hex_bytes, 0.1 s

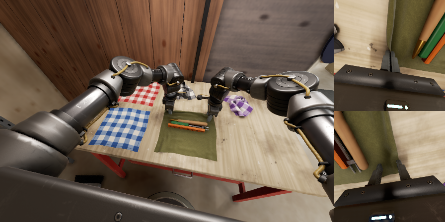R 256 618 467, 0 100 1, 18 -1 98, 40. L 22 619 506, 0 100 0, -18 0 -98, 2. Base. Camera 1452, 0 77 64, 100 0 0

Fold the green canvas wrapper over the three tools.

7FE7F3800800800800B9F800800800800800800FFF800800800
